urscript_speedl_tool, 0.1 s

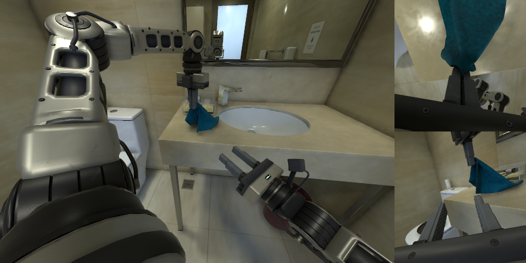R 94 251 297, -61 -15 78, 79 0 61, 45. L -17 181 515, 0 100 1, 87 1 -50, 3. Camera 1104, 0 51 86, 100 0 0

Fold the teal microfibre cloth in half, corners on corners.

speedl(in_tool([0.000, 0.000, 0.000, 0.00, 0.00, 0.00]), a=5) # right
rq_move(151) # right
speedl(in_tool([-0.074, 0.065, -0.174, -0.01, -0.01, -0.12]), a=5) # left
rq_move(253) # left
